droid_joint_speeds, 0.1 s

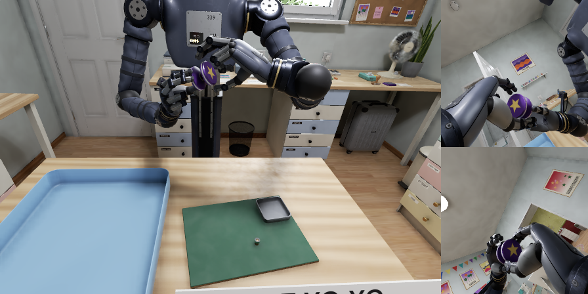R joints 9 17 -40 105 38 32 62, 485 3 349, 25 83 50, 76 -49 43, 48, tips 14 17 124, 22 82 128, 7 79 125, -10 43 56, -22 42 51. L joints 44 23 -25 82 131 -81 -64, 496 39 373, -25 -83 -49, 10 48 -87, 66, tips 15 -6 125, 24 -87 126, 7 -87 125, -10 -40 66, -21 -39 60. Torso joints 771. Base. Camera 1038 56 504, -85 2 -52, 0 100 4

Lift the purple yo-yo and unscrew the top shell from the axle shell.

[-0.01, 0.01, 0.00, 0.01, 0.00, 0.00, 0.01, 0.65, 0.000, 0.000, 0.000, 0.000, 0.000, 0.000, 0.000, 0.000, 0.000, 0.000, 0.000, 0.000, 0.000, 0.000, 0.000, 0.01, 0.01, -0.01, 0.04, -0.03, 0.04, 0.02, 0.31, 0.000, 0.000, 0.000, 0.000, 0.000, 0.000, 0.000, 0.000, 0.000, 0.000, 0.000, 0.000, 0.000, 0.000, 0.000, 0.000, 0.000, 0.000, 0.00]
